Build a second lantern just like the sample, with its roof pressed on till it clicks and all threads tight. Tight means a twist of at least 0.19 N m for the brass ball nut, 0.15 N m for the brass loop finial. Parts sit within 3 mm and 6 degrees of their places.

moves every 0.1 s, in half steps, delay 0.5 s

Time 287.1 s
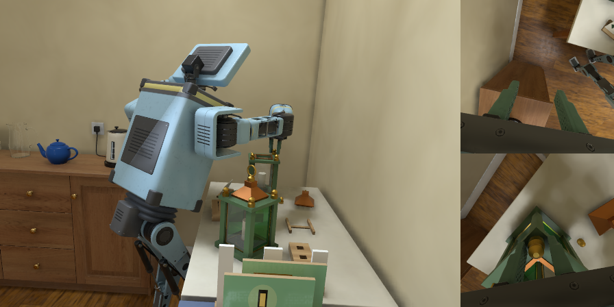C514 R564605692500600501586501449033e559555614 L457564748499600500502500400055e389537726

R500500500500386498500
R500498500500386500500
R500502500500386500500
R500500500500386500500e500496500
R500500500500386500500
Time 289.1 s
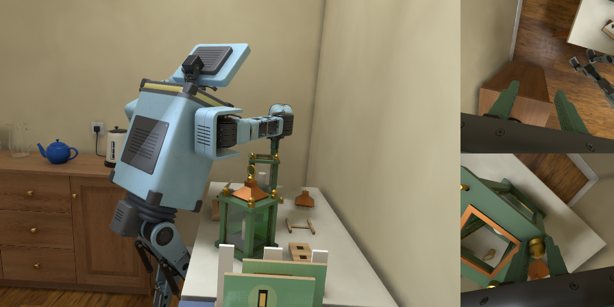C514 R564605692500600501569500572024e559555615 L457564748499600500502500400055e389538726

R502500500500616500500
R502500500500616500500
R502500500500614500500e500498500
R502500500502614500500
R502500500502616500500
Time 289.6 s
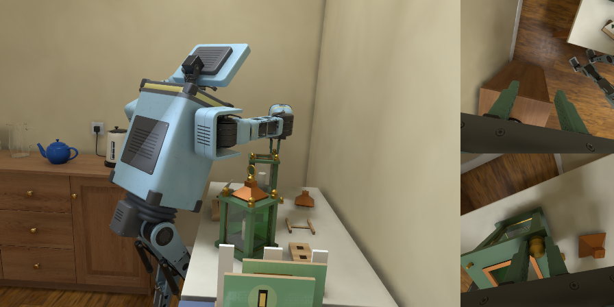C514 R564605692500600500597500474024e559555615 L457564748500600500502500400055e389538726

R502498500500614500500e500498500
R502498500500614500500
R502498500500616500500
R502498500500614500500e500496500
R502498500500604500500
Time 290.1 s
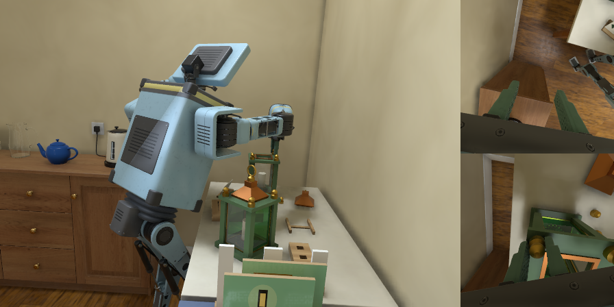C514 R564605692500600501514501401024e559555614 L457564748499600500502500400055e389537726

R502498498500588498500
R502498498500554498500
hold
hold
hold
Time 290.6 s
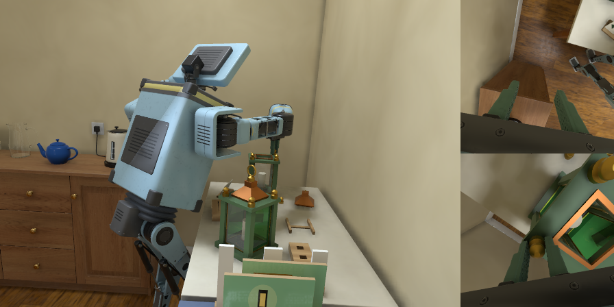C514 R564605692499600501427500431024e559555615 L457564748499600500502500400055e389538726

R502498498500472500510
R502498498500444500509
R500500500500416500500e498494502
R498502500498394500500
R498500502500386500500
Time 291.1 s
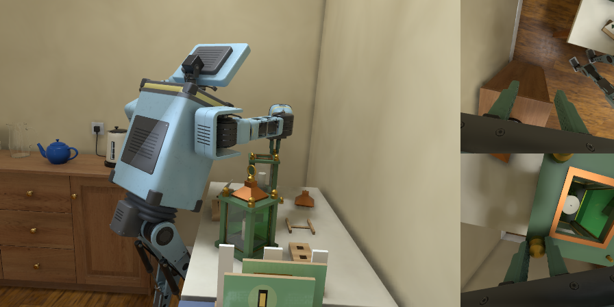C514 R564605692500600501409500458024e559555614 L457564748499600500502500400055e389537726

R500502500500386500500
R502500500500386500500e502496500
R500500500500384500500
R500498500500386500500
R500498500500386500500
